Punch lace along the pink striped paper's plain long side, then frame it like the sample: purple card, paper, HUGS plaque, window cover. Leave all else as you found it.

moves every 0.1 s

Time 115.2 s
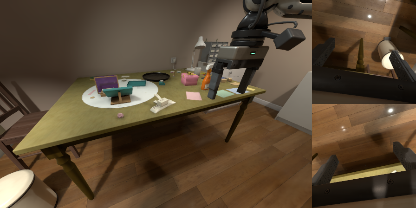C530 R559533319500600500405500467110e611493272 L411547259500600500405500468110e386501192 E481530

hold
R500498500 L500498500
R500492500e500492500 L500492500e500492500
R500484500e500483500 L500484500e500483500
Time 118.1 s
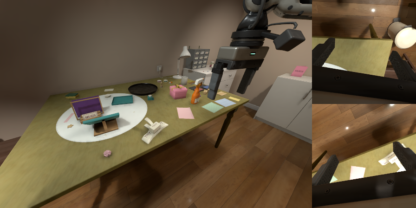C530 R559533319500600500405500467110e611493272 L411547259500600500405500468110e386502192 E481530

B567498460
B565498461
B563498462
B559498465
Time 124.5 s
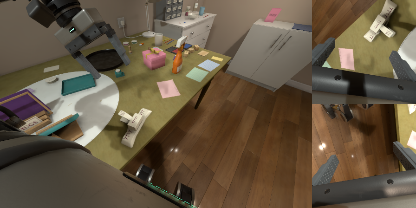C550 R600536262450586510438456565110e624506187 L473543319547587485412547502110e389510286 E523550

R478517502492519526460 L524508510485480479500
R476516504490519526460 L522507512484480480500
R474516506487519524470 L521506514483479481500
R472517508485519523500 L519507516482479482500
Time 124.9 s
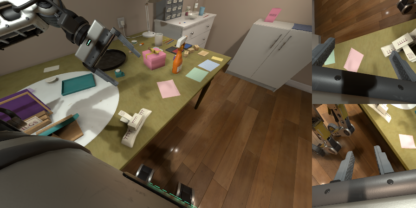C550 R591542264427566517474450582040e626527185 L482546323572568485432566467110e387525286 E523550

R471518511483519522500 L517508517481479483500
R471520514481518522500 L517508519481479484460
R471521517479517521500e499508501 L515508520480480485460
R471522521478517520500e500513506 L514509521480480485460e500506498
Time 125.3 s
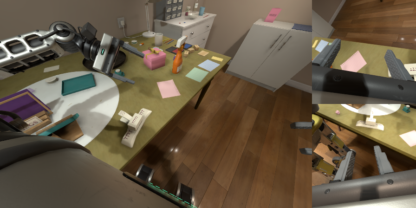C550 R578551269413544524513472595040e626538184 L490550331590544495465563431089e387534285 E523550

R473524524478516519500e498527512 L513509522479479486476
R474526527477515518500e497533516 L512510522478479486500
R475528530476515518500e494535519 L511510523478480487500
R476530531475515517500e492535519 L510511523478480487500
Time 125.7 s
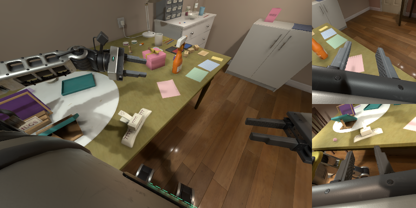C550 R564563281410526534539519590040e624552191 L496555341596523515506535407050e388539286 E523550

R479532533475515517500 L510511524477480487500
R481533534475515517500 L509513523477481488500
R484533535476514516500 L507513523478481489500
R486532534476513515500 L506513522478482489500
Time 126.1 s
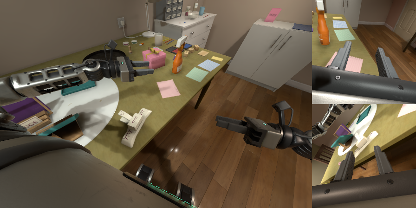C550 R555577296412517545545560565040e619566201 L500560352592515537538498407050e391544289 E523550

R489530531478512513500 L506511519480484490500
R492528528481511511500 L504511516482486492500
R493526527483510510500 L503511515483487493500
R492529530480511512500 L503514518481485492500
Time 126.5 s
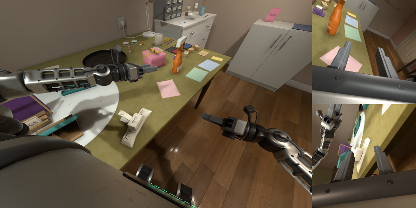C550 R551588307417515553540582540040e614574209 L502564359585515551553470421050e395540296 E523550

R491535535476513515500 L504517520478482491500e514504516
R491536536476513515500 L505519521476480490500
R492533533478512514500 L506520520475480490500
R494525525483510510500 L506520519475480491500
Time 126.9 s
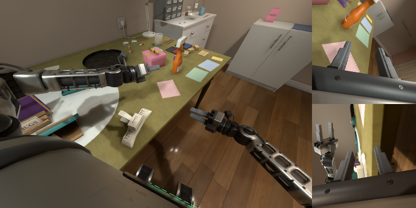C550 R547604324425517563521598498040e607580221 L504572369569526567565436458050e402543303 E523550

R496516516489507506500 L505520517476480491500
R498508508495503503500 L505519516476480491500
R500503502498501501500 L505519516475479492500
L505519514475479493500
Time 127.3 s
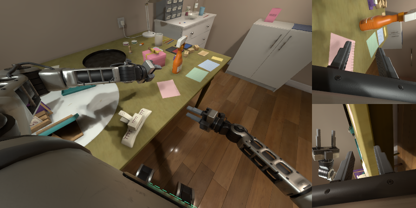C550 R546608329427520566514598487040e605581225 L507581376552545573561421506050e411547311 E523550

L506519511476479494500
L506519509476479495500
L507519508475479496500
L507519506475478497500
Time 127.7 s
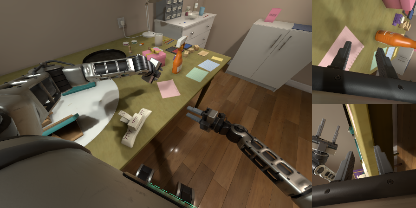C550 R546608328428520566515598487040e605581225 L509590380533568565545428552050e424550317 E523550

L508518503476478498500
L509517499475479499500
L510515496475479500500
L511514492475479502500
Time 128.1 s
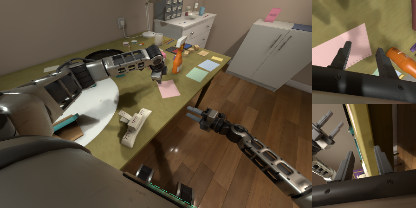C550 R546608328428520566515598487040e605581225 L513596381518587546524450583050e441550322 E523550

L512512488475480504500
L512510486476482504500
L511507486478484504500
L508505488483488504500
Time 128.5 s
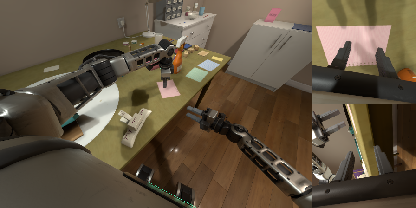C550 R546608328428520566515598487040e605581225 L518602375504599514499486599050e461549324 E523550

L506503492489492503500
L503502497495496501500
hold
hold
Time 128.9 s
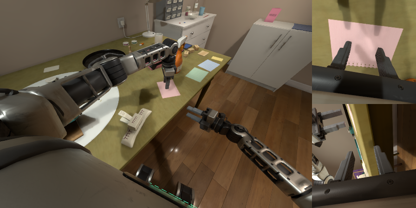C550 R546608328428520566515598487040e605581225 L520603372500600500489500599050e468547323 E523550

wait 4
L499500501
hold
hold
L500500500
L500501500
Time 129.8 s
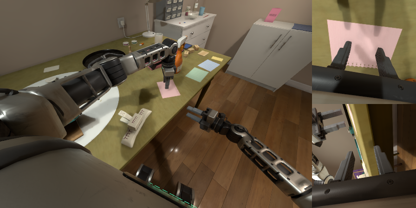C550 R546608328428520566515598487040e605581225 L520603372500600500489500599050e467547323 E523550

L500505500
L500508500
L500509499
L500509499
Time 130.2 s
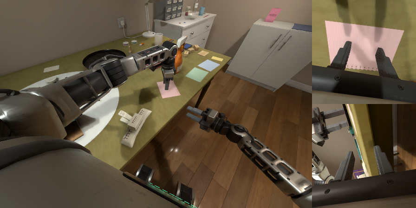C550 R546608328428520566515598487040e605581225 L520606372500600500489500599050e468548323 E523550

L500509500
L500509500
L500509500
L500507500
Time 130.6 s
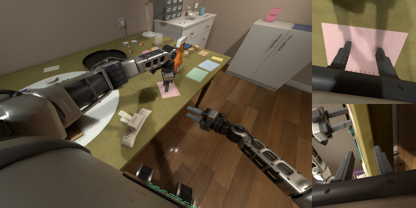C550 R546608328428520566515598487040e605581225 L520610372500600500489500599050e468550322 E523550

hold
hold
R497500503 L502503493500502500500
R495500505 L504503486500505500500e491504501
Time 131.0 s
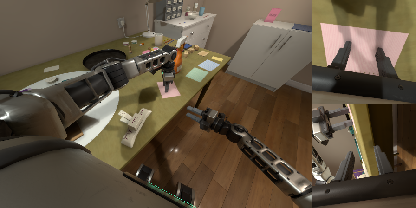C550 R545608329428520566515598487040e605581225 L520610371500600500490500600050e468550322 E523550

R494500506 L506503480500508500500e488504501
R493500507 L507503476500511501500
R493499507 L507503474500515501500
R494500507 L506503475500517500500
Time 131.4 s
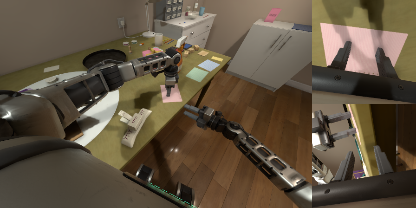C550 R543608331427520566515598487040e603581228 L523610363500600500504500600050e463552322 E523550

R494500506 L507503475499520500500
R494500505 L508503475499523500500
R497500503 L508503475500526500500
L508503475500528501500
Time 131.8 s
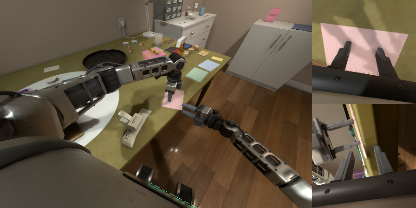C550 R540608334427520566515598487040e602581231 L526610353500600500535500594050e461554322 E523550

L508503477500529501500
L508503479500528500500
L506503485500521500500
L504503490499513500500
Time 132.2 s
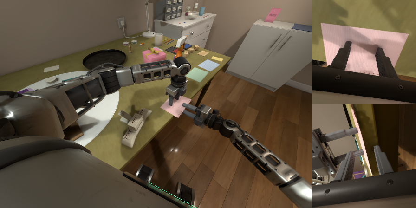C550 R540608334428520566515598487040e602581231 L530610343500600500571500571050e461554322 E523550

L502503495499507500500
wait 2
R500500500500500500460
L499503499
hold
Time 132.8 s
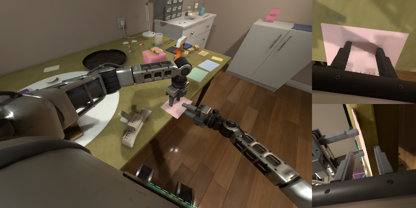C550 R540608334428520566515598487040e602581231 L531610342500600500575500566050e462554322 E523550

hold
hold
hold
L499502499
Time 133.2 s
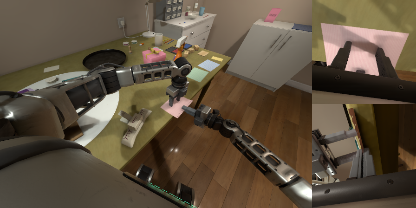C550 R540608334428520566515598487002e602581231 L531610342500600500575500566050e462554322 E523550

L499496499
R500499501 L498488498
R500493500 L490476495500498499500
R500486500 L479469490500496498500e473489505
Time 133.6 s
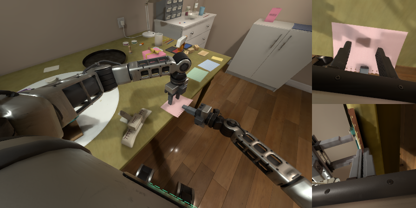C550 R540606334428520566515598487002e603581231 L527602340501600499574500568050e459553322 E523550

R500478500 L465470485500493498500e458490503
R500472499 L455475481500491498460
R497470496 L449479479499490498460
R493471491500499499500 L447480479499490498460
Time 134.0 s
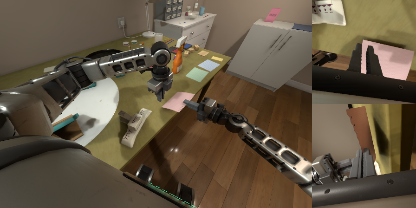C550 R540594332428520566515598487002e609574232 L508591333505600500564497577006e438549322 E523550

R486478482499497499500 L446483479500490499500
R479486475499496499500 L446486479500490500500
R475495470499496498500 L445491478499490502500
R473500468499495498500 L445496477498489503500
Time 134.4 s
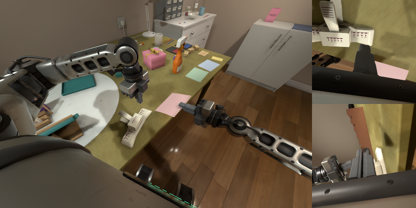C550 R530589321425523562518597486002e617564233 L484586323504600501552497586000e414545313 E523550

R473502467499495498500 L449502477498490503500
R473502466498495498500 L456507478499491503500
R473502466498495498500 L469507484499493502500
R473504466498495498500 L482505490499496502500
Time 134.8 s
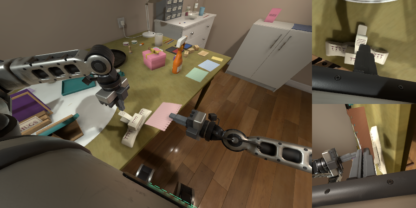C550 R518590306421526556521597486002e620550241 L467588315500600500541500591000e397538300 E523550

R475504467498496498500 L492503496
R477504469498496498500 L498501499
R482503477499496498500
R488502485
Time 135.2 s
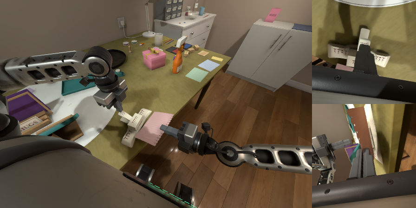C550 R509591295419529551525596485002e617544250 L466588315500600500540500592000e396537299 E523550

R494500492500499499500
R498500497
hold
hold
hold
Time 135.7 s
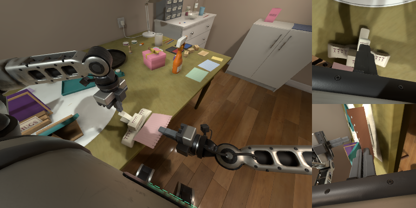C550 R508591293419529551525596485002e616543251 L466588315499600500540500592000e396537299 E523550

hold
hold
R498503502
R495506503
R493508502
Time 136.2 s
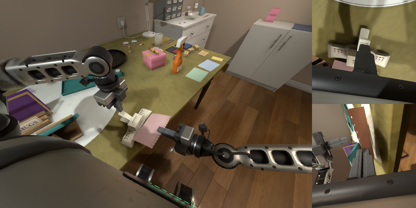C550 R507593294419529550525596485002e615544252 L466588315500600500540500592000e396537299 E523550

R493509502499500498500e491499512
R495510502497500495500e489489518
R496511502495500493500e486481522
R496512502495499492500e484478523
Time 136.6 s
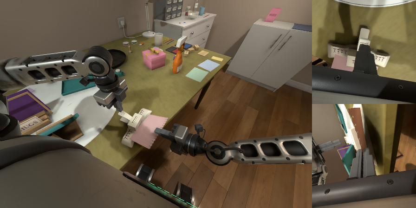C550 R504597295421538549532593480002e610541259 L466588315499600500540500592000e396537299 E523550

R497512503495498491500
R499510505496495492500
R501506507497491495500
R502503507498491498500
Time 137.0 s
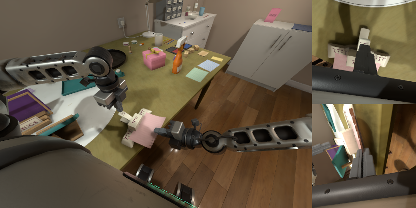C550 R504601298421547539542588479002e605534265 L466589315499600500540500592000e396537299 E523550

R503501505500493499500
R502500503500496499500
hold
R499500500
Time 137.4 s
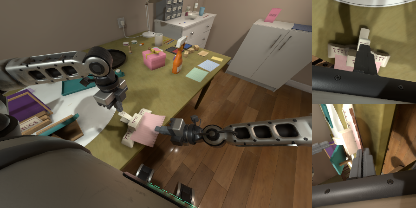C550 R505601299420548535544588481002e607535263 L466589315500600500540500592000e396537299 E523550

hold
L500501500
R497500501 L500504500500499500500
R494500503 L500507500
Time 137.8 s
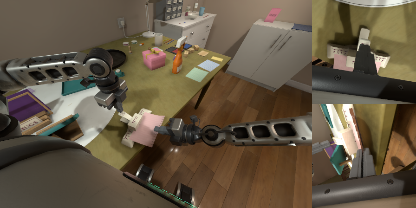C550 R504601299419548535544588481002e606535264 L466589315499600500540500592000e396537299 E523550

R492500504 L500509500
R491500504 L500509500
R491500504
R493500503
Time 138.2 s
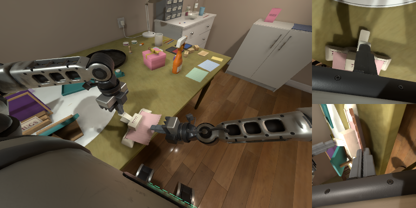C550 R500601301419548535544588481002e602535267 L466593315499600500539501592000e396538298 E523550

R496500502 L500500500
hold
hold
hold
L500504500
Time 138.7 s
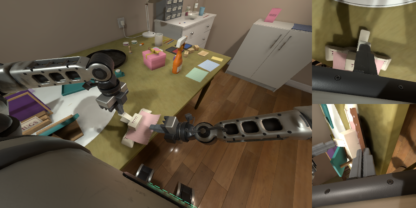C550 R499601301420548535544588481002e601535268 L466593315500600500539500592000e396538298 E523550

L499508500
L499510500
L499514500
L499516499
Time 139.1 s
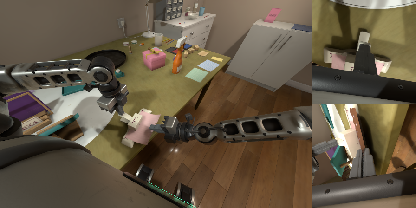C550 R499601301420548535544588481002e601535268 L465595315499600500539500592000e396539298 E523550

L500517499
L500521499
L500525498
L500528498
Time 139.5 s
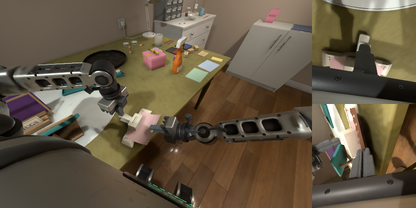C550 R499602301420548535544588481002e601535268 L465599316499600501539499592000e396539298 E523550

L502522497
L502519497
L502518497
L503512497
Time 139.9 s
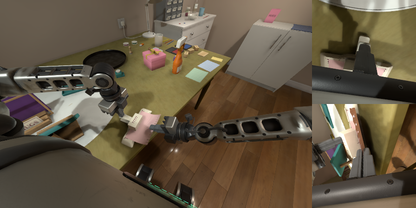C550 R499601301420548535544588481002e601535269 L465600316499600501539499592000e395539298 E523550

L503505497
L504496497
L504490497
L504490498
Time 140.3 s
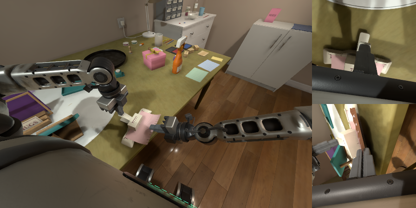C550 R499601301420548535544588481002e601535268 L465595315499600500539500592000e396538298 E523550

R501500501 L502491499
R504500504 L500495500
R508500508
R509500512 L501499500
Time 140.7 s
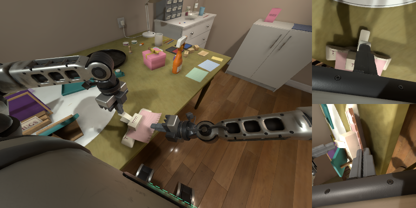C550 R501601303419548535544588481002e603535267 L466592315499600500539501592000e396538298 E523550

R509501516
R508501519
R508501518
R504500516
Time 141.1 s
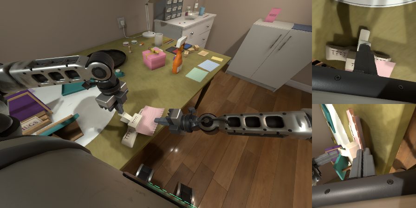C550 R505601310420548535544588481002e605538265 L466592315499600500539500592000e396538298 E523550

R500500512
R499500507
hold
hold
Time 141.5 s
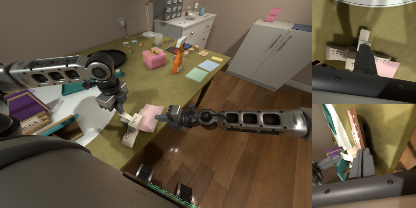C550 R505601314419548535544588481002e604539265 L466592315500600500539500592000e396538299 E523550

hold
L500502500
L500503500
hold
hold
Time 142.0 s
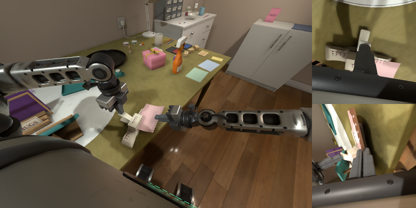C550 R505601313420548535544588481002e604539265 L466593315500600500539500592000e396538298 E523550

hold
hold
hold
L500500499
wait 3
L500504500
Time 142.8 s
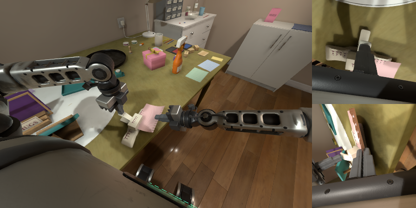C550 R505601313420548535544588481002e604539265 L466593314500600500539500592000e396538298 E523550

L499508500
L499510500
R500501501 L499514500
L499516500
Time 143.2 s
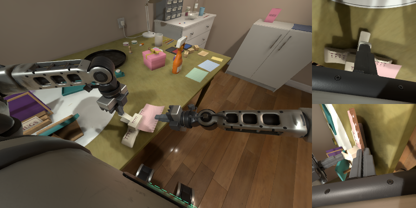C550 R505601314420548535544588481002e604539265 L466595315499600500539500592000e396539298 E523550

L500517499
L500521499
L500524499
L500525499
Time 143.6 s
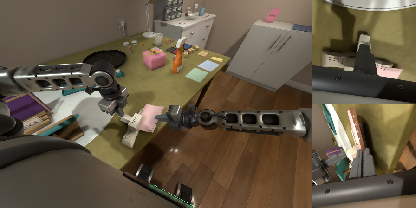C550 R505602314420548535544588481002e604540265 L465599315499600501539500592000e396539298 E523550

L502522498
L502520498
L502517498
L502512498
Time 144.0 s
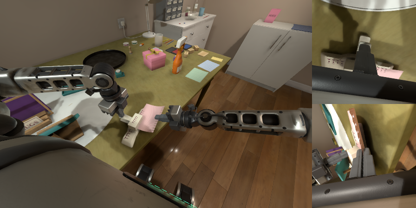C550 R505601314420548535544588481002e604539266 L465600316499600501539499592000e395539298 E523550

L503505498
L504496498
L504490498
L504489499
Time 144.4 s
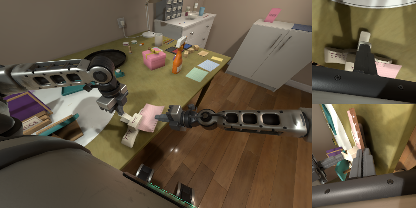C550 R505601314420548535544588481002e604539265 L466594315499600500539500592000e396539298 E523550

R500500499 L502490499
R500500494 L500495500
R500500489
R497500485
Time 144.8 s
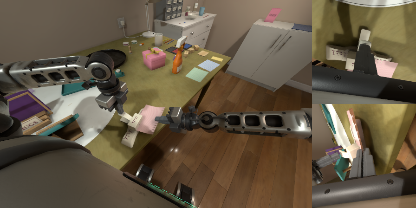C550 R505601310420548535544588481002e605538265 L466592314499600500539500592000e396538298 E523550

R493501482
R491501481 L500500500
R492500481
R493500481
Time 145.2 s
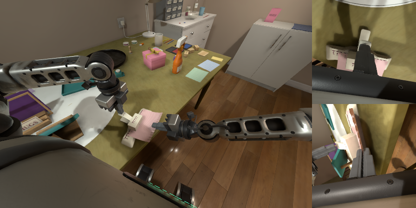C550 R501601302420548535544588481002e603535266 L466592314499600500539500592000e396538298 E523550

R492501481
R492501482e493496506
R492500482e492495507 Le499498500
R492500481500499500500e491495507
